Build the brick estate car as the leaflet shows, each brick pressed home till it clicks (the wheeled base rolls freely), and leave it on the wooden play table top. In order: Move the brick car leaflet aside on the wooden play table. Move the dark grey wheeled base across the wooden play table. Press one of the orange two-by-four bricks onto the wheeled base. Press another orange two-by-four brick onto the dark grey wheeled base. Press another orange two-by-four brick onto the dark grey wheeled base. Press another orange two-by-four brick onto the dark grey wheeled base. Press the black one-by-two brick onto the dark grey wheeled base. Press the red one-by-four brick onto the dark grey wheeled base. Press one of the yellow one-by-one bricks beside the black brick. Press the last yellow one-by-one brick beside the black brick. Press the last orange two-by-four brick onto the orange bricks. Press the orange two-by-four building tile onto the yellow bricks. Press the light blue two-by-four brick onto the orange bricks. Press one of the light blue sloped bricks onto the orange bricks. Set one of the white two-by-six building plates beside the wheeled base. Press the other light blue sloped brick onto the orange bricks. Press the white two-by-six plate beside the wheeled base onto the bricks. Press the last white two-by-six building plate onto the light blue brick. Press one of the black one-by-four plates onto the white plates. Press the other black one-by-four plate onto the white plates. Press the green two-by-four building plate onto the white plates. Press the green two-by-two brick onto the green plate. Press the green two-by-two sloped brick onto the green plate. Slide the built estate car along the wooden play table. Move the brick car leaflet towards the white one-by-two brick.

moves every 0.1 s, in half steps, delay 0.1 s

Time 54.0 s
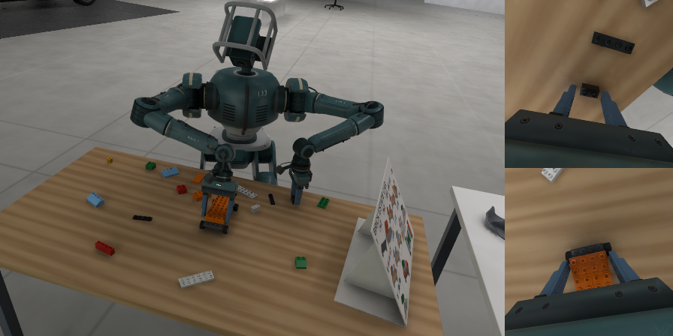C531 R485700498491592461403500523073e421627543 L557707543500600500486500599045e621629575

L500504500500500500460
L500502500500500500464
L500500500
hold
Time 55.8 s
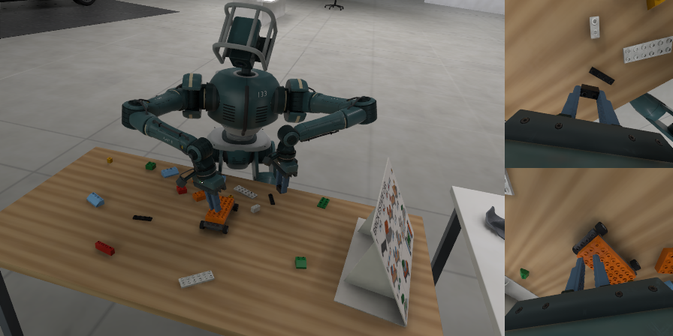C531 R485691498528596501439517577007e412633547 L536692538501600500448500586031e604619561

R501498502542538475500 L373474475500432500500
R501498502544536479500 L373476473499432503500
R500498500546534480500 L373480473498432501500
R502500499547534482500 L375486474500434500500
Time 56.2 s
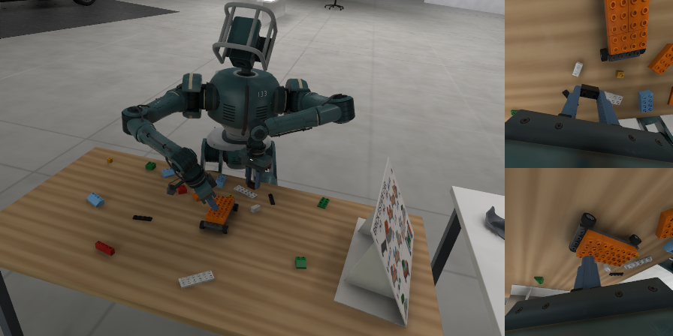C531 R485691498546586520464497593000e412639546 L509687532501600500413501550031e579616551

R500506500542528486500 L399504481500446500500
R500512500531520492500 L430522486499462503500
R500518500518510496500 L466530492499480503500
R500522500 L491526497
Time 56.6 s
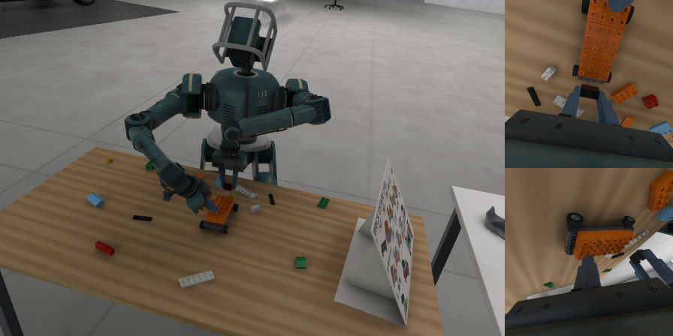C531 R485693498556577532478477595000e415644545 L492690529500600500403500523031e563618548

R500518500 L500518500
L502508499
hold
hold
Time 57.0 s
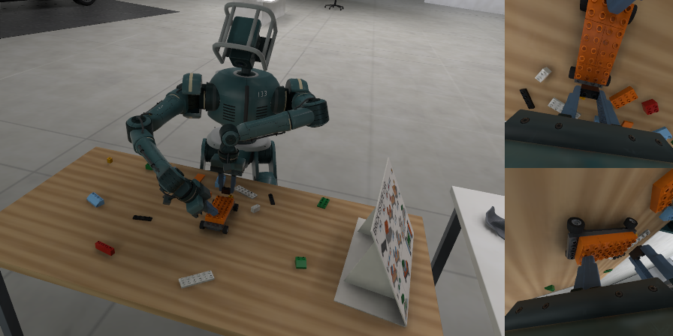C531 R485695499556576532478476595000e415645545 L492692529500600500403500522031e563620548

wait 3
R500504500
R500508500
R500514500
R500500500
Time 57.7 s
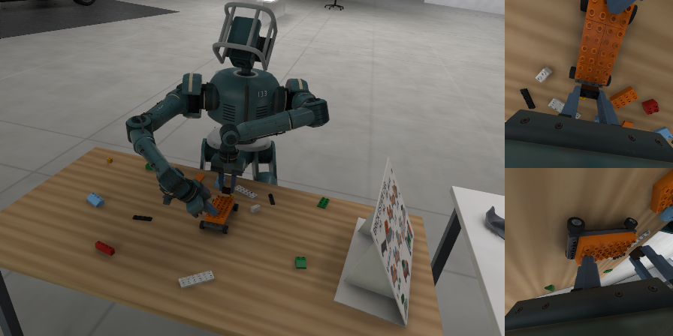C531 R485695498556576532478477595000e415645545 L493692529500600500403500522031e563619548

hold
hold
hold
hold
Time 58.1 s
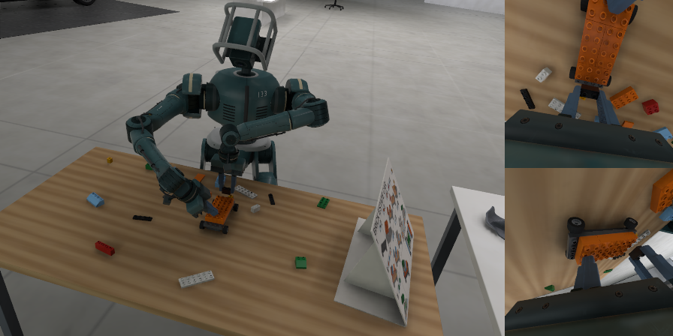C531 R485695498556576532478477595000e415645545 L493692529500600500403500522031e563620548

hold
R500502500
R500504500
hold
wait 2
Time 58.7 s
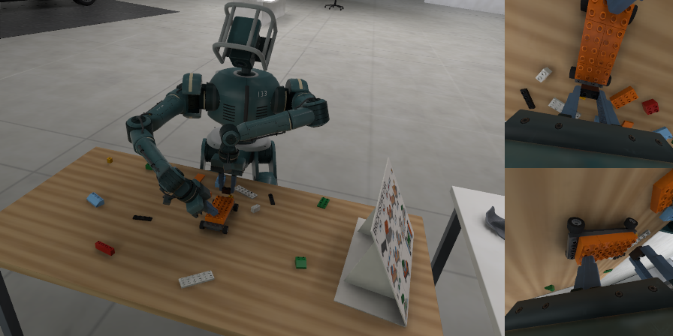C531 R485695498556576532478477595000e415645545 L493692529500600500403500522031e563619548

hold
L499508498
L499514498498502501500
L499518498
L500518500
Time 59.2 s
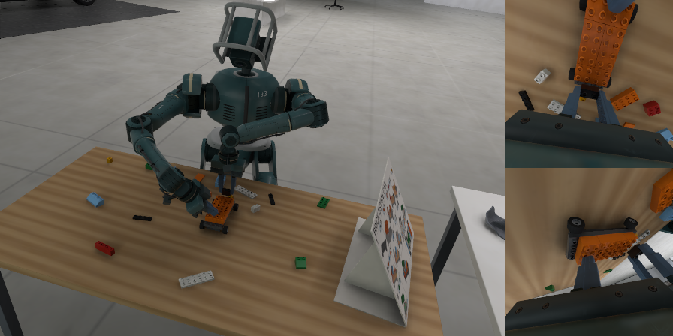C531 R485695498556576532478477595000e415645545 L492694529500600499403500523031e563621547

L499518498
L499518498
L499514498
L500512500
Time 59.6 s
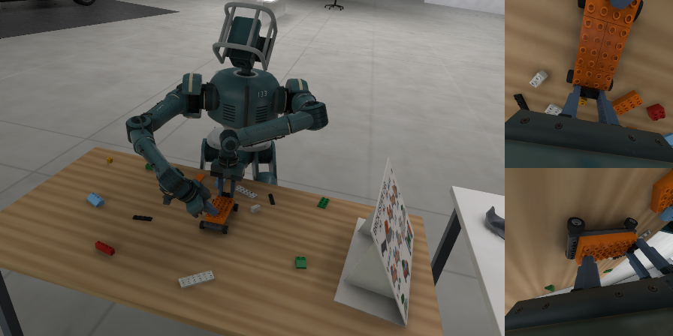C531 R485695498556576532478477595000e415645545 L492698529500600499403500523031e562623547

R501506502 L502510499
R501508502 L502510499
L502512499
R498508501 L502514499
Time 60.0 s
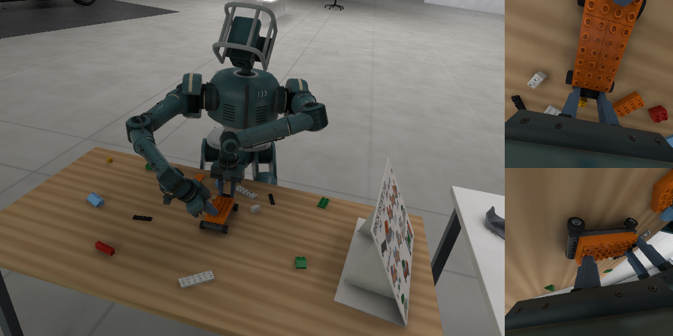C531 R485695499556576531478477595000e415645545 L492699529500600499403500523031e562623547

hold
L502510499502500499500
hold
hold
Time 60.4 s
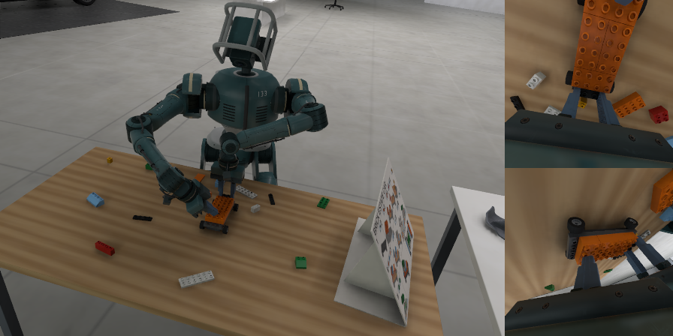C531 R485695499556576531478477595000e415645545 L492700529500600499403500523031e562624547

hold
L500504500
L500500500500500500510
hold
L500498500
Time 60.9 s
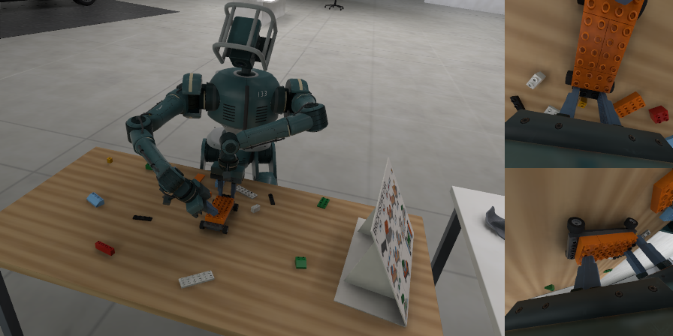C531 R485695499557576532478477595000e415645545 L492700529500600499403500523041e562624547

hold
L500498500
R498496501 L500490500
R496482499499500503500 L500478500499500503500
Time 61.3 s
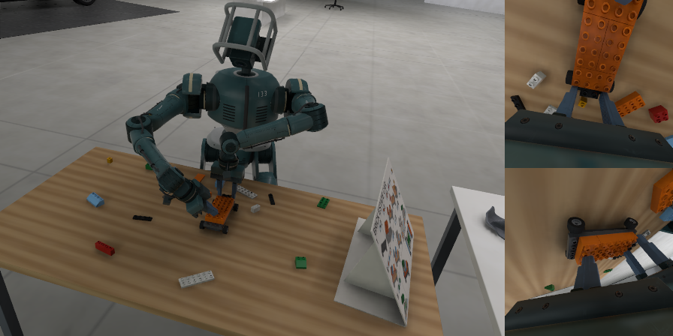C531 R485695499556576532478477595000e415645545 L492699529500600499403500523041e562623547

R480460492491496505500 L499468498494500508500
R461444484484490508540 L499464498487500513460
R432442472473482513540 L499470496479500520500
R407446461462476519540 L501478496475500525500
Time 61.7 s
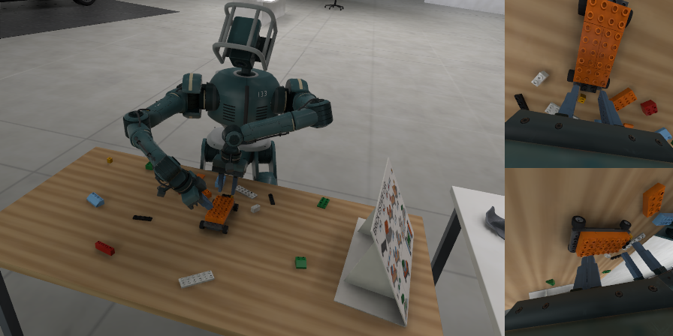C531 R476685495550583526473486595008e412639546 L492692528491599490403493524027e568619548

R392460454457472523540e475452513 L501486496473500528500
R389476453458470525540e475458515 L499490496472500528500
R387490451461470528540 L499492496472500530500
R387498451461470530540 L499492496474500530500
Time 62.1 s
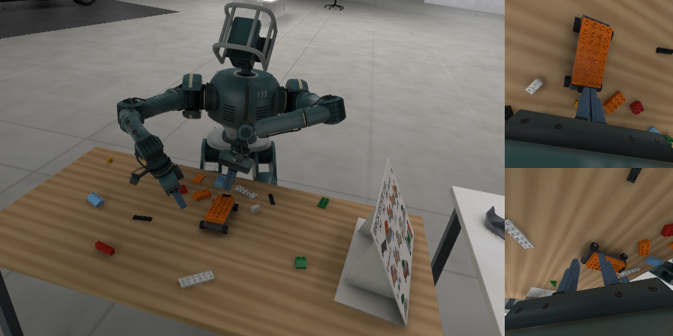C531 R453678485530595507453508588044e406630550 L492689527470591470406478527000e580617551

R389506451464468531535 L501494496473500528500
R389508451465466533500 L500492494473500528500
R389510451468466536500e480492515 L498492494473500528500
R389510451470468537500e482492515 L499492496475500525500
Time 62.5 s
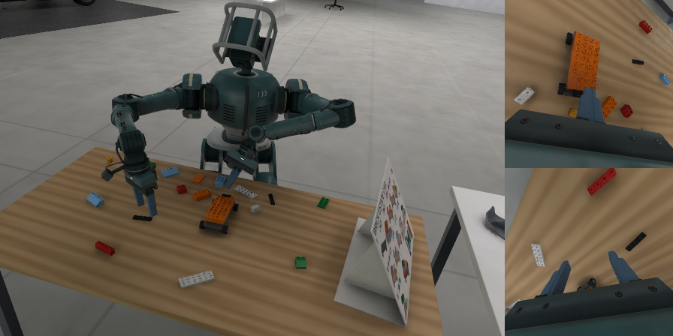C531 R429680474507599487430514570079e402629553 L492688527453576454412465532000e589623552

R386514449471468539500e482496515 L499492496480500522500
R391522452473468540500 L499494496484500516500
R413534461481476532500 L499496498491500509500
R441544473489484523500 L499498498494500506500
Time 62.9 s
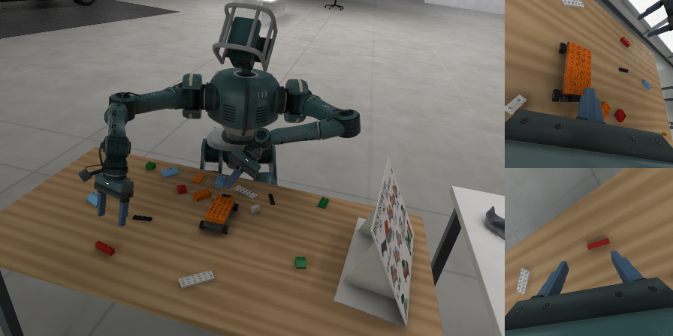C531 R407684465485594469414503551079e398630555 L492687526445564446417459537000e595631554

R468542487494492513500
R491534497
R500518500
R502508499
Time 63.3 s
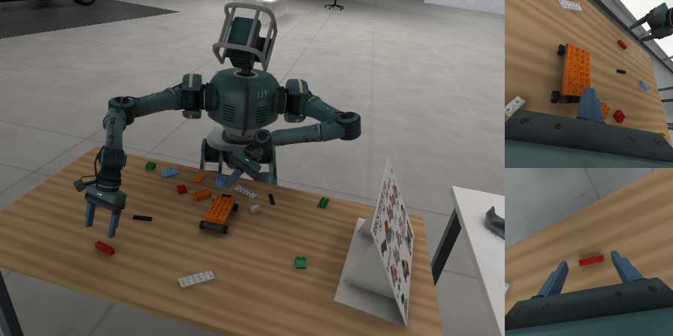C531 R403691463481592466412500547079e398633556 L492686526444562445417458537000e595632554

R502502499
hold
hold
hold
R500514500
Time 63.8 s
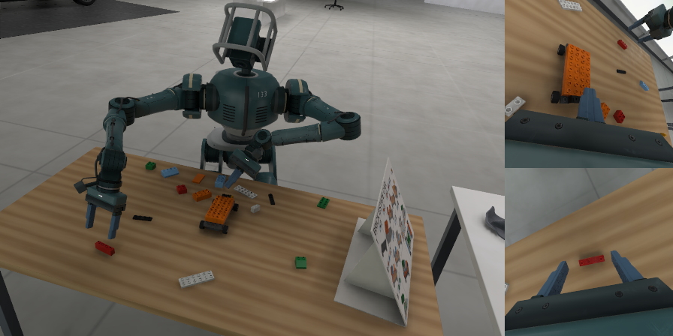C531 R403691463481592466412500547079e398634555 L492686526444562445417458537000e595632554

R500530500498500501500
R499550498498498501500
R499562498
R501556497
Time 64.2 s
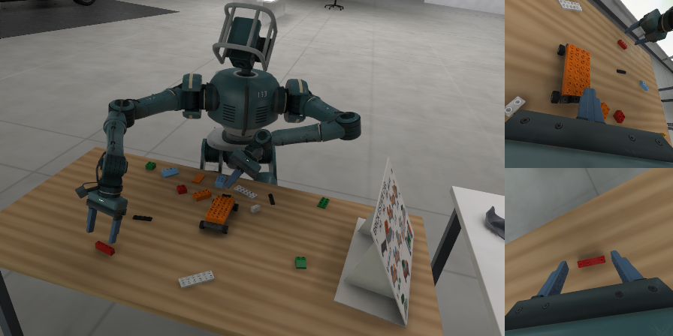C531 R403699463482592465412500547079e398638555 L492686526444562445417458537000e595632554

R502542499
R500526500
R500516500501500502460
R500508500501500502460
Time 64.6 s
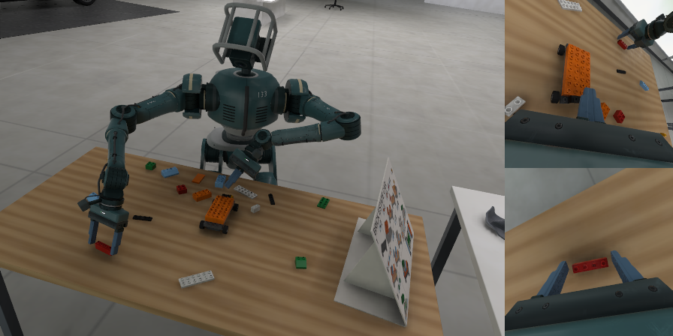C531 R403707463482592465411500547079e399641554 L492686526444562445417458537000e595632554

R500502500500500500460
R500500500500500500460
R500500500500500500490
R500500500500500500490
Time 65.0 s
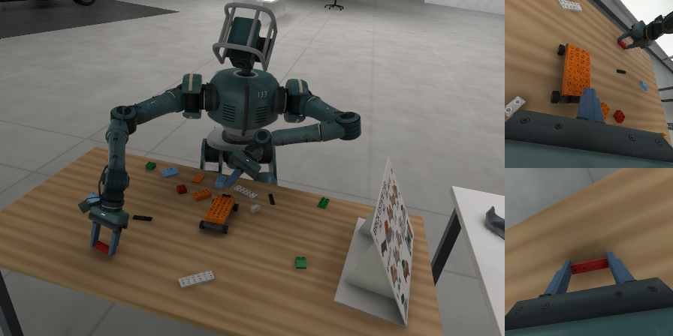C531 R403707463481592465411499547063e399641554 L492686526444562445417458537000e595632554

R500498500500500500490
hold
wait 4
R500490500e498488501 L500506500e499496498
R504476501 L500514500
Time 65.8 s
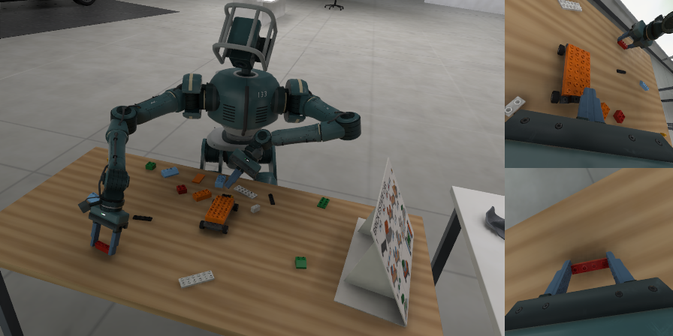C531 R403707463481592465411499547063e399640554 L492687526444562445417458537000e595632554

R517460507500498500500 L500526500
R534452514500496500500 L500534500
R565448523500494500500 L501528502
R591452533500492500500 L501518502
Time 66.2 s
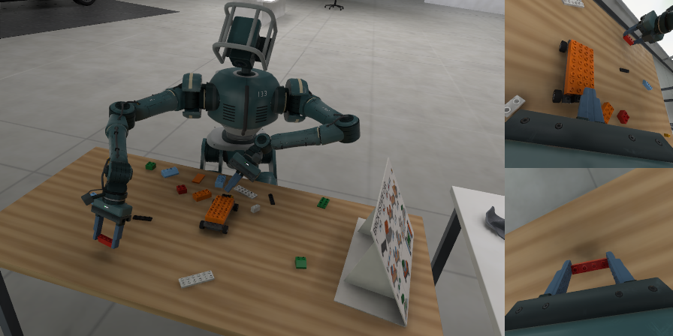C531 R408698465482592464411500545063e397635556 L492692526444562445417458537000e595637553

R606464539500490500500e502472499 L500510500
R608474540502490499500
R610480539502490499500
R614480538502490499500
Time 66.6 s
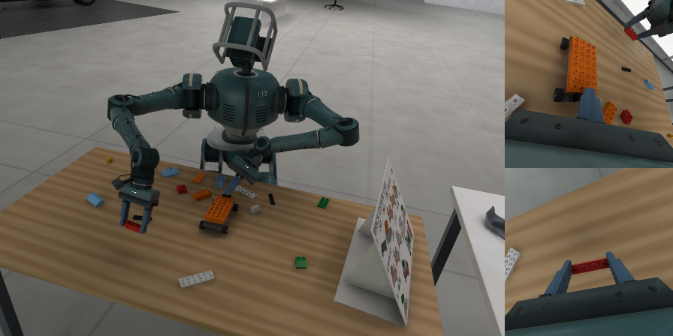C531 R431691473484592463408500539063e399631555 L492693526444562445417458538000e595638553

R613480540500490500500
R613482540500488500500e535482478
R612482538500488500500e542478475
R612482538502490499500
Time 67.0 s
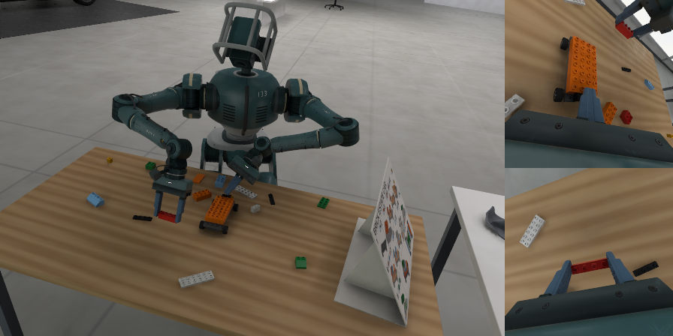C531 R455687481487592462405500531063e406627550 L492693526444562445417458538000e595638553

R613488540502490499500
R608496540500490500500
R584516529500492500500
R555532520e535508484
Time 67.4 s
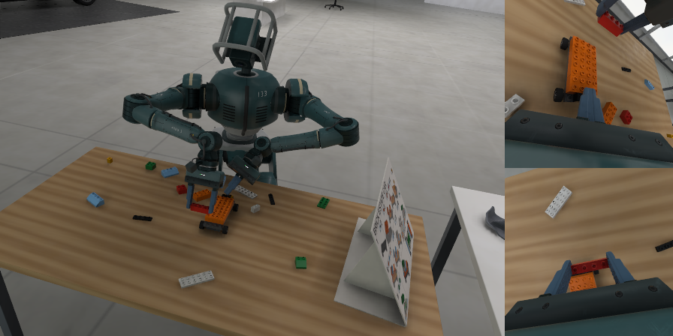C531 R478685490490592462403499524063e418627545 L492693526444562445417458538000e595638553

R526534508499498498500
R509526503
R500516500
R499508498
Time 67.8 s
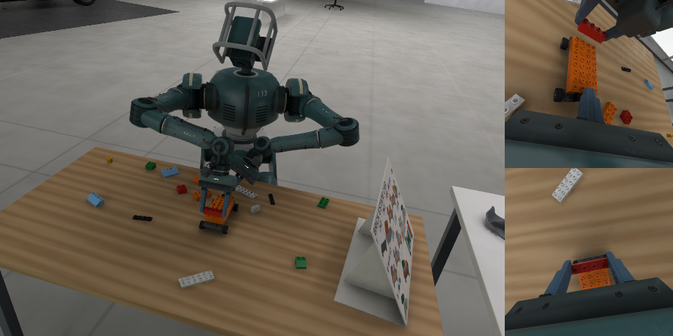C531 R483691492491592461403500523063e420629543 L492693526444562445417458538000e595638553

hold
hold
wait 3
R499510496
R500518494
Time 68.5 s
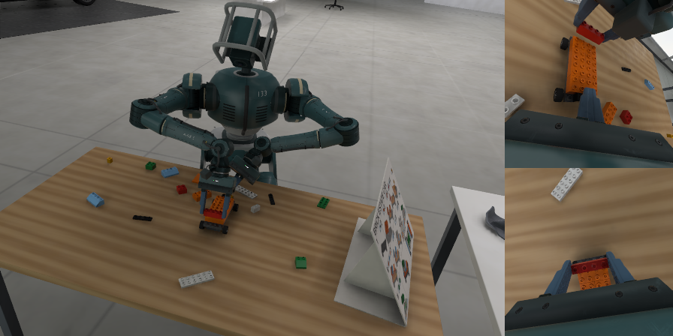C531 R483692492491592461403500523063e420629543 L492693526444562445417458538000e595638553

R500522494
R499518498
R500518500
R500518500
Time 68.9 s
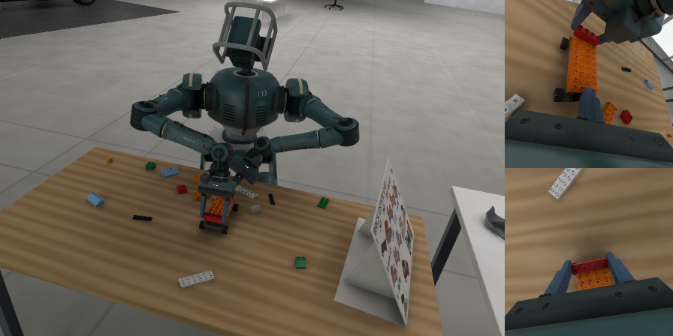C531 R483696491491592461403500523063e420632543 L492693526444562445417458538000e595638553

R500516500
R500512500
R501512502 L500506500
R499514503
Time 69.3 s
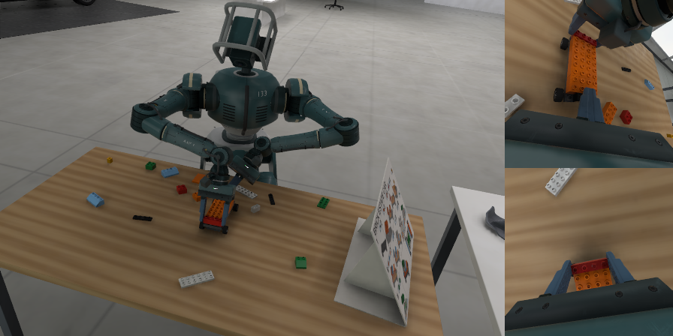C531 R483699491491592461403500523063e420633543 L492693526444562445417458538000e595638553

R499522503503500501500 L503508501
R497526505504500501500
R497524505504500501500
hold
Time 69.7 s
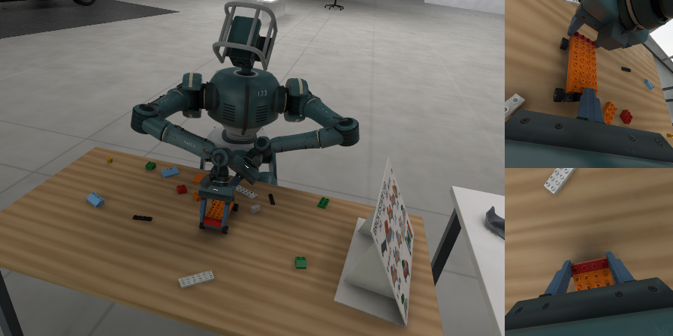C531 R483700491491592461403500523063e421633543 L492693526443561445418458538000e595638553

hold
R498512501502500499500
R500502500500500500510e502494499
Re502494499
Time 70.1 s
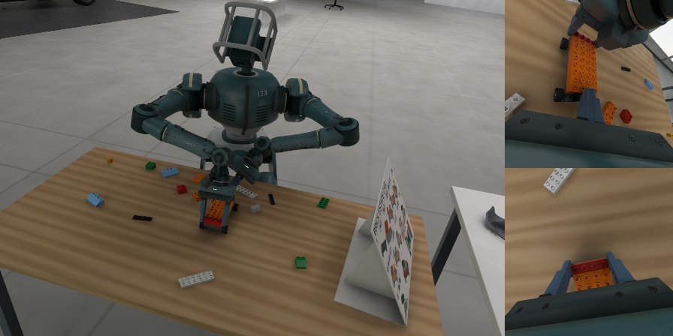C531 R483700491491592461403500523063e421633543 L492693526443561445418458538000e595638554

R500500500
hold
hold
R500488500
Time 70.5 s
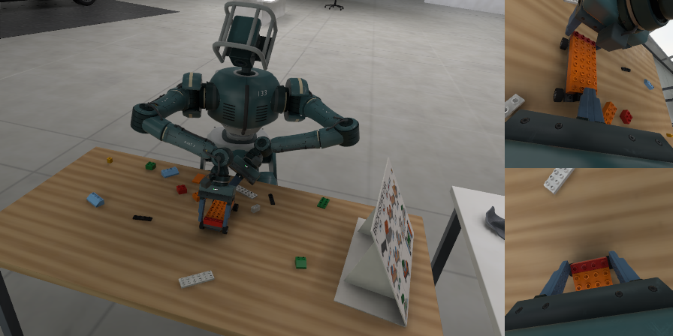C531 R483700491491592461403500523073e421633543 L492693526443561445418458538000e595638553

R498474501500498500500 L502506499
R487456504501490504500 L502496499
R470444510504480507500 L504484499506498498500
R438446523511458515500e475482513 L514472491514498497500e508448506
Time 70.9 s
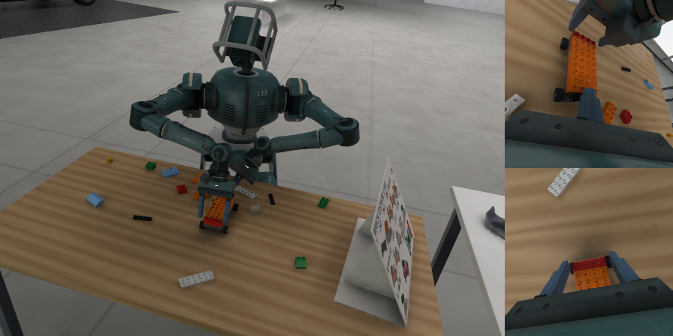C531 R481693492491592461402498518073e417629545 L492693526444562446417458537000e595636554

R408456535516436522500e418468546 L526468483525498498500e518428515
R395474539518428521500e408474558 L537476473534496499500e520424521
R397488539515428520500e413488563 L544482468540494499500e516428522
R401502537517428520500e422502562 L547490465544492498500e515456520
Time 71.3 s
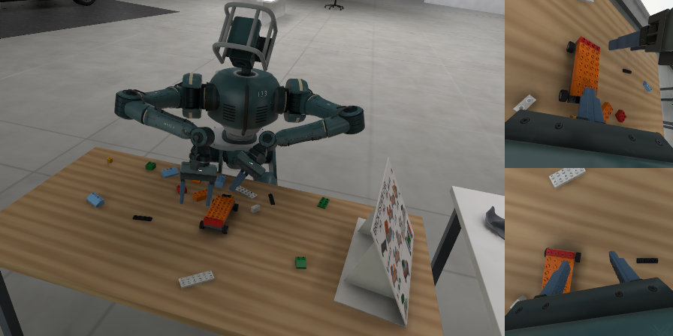C531 R462685499493594468405484474073e399624556 L498687522445572457416452526000e599621557

R399502538517426520500e427506566 L547492465545492496500e516494511
R393506540517424520500e431512572 L550496466547492495500
R389508541516420518500e435518577 L552498468549492496500
R387512542516418516500e441520581 L552498466549492494500
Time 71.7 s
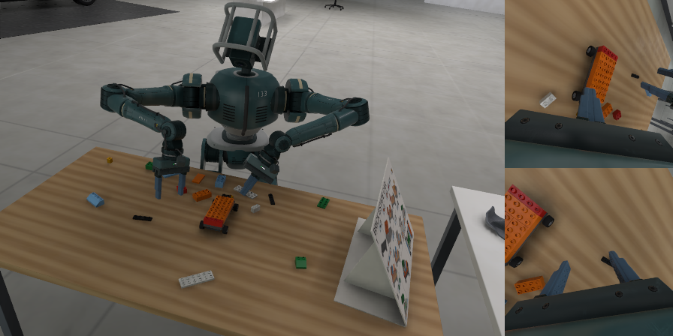C531 R440686507495597476436479427073e384627571 L509686514450584480414449504000e602623559

R387512542515416514500e448520583 L551496464550490492500
R386514542515416514500e458522577 L550498466547490490500
R385512541515414512500e465520577 L548496467544492492500
R386512542513414508500 L543498471539492491500
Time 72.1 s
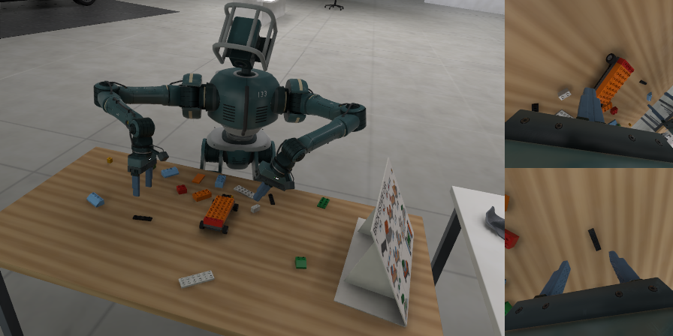C531 R416688516497599485492485402073e374631589 L520685507455589507412457481000e596626555

R387512542513414506500 L534498476531494492500
R389512541513416506500 L524500484521496493500
R397512539512422504500 L515500489513496496500
R412510534511432501500 L509500495
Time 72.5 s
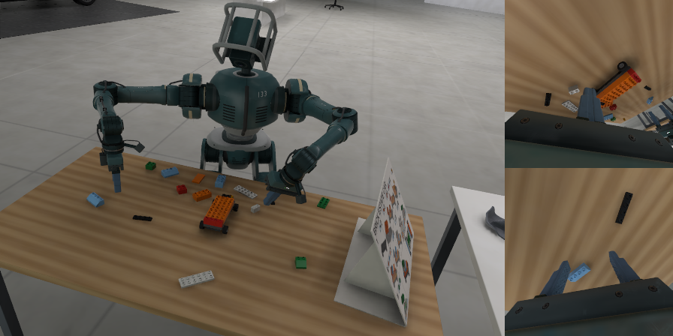C531 R392691525499600494550495414073e370636602 L527684502458588524411466470000e590628552

R429508528508444499500
R449504519504460501500
R470502510503476501500
R485502505501488502500
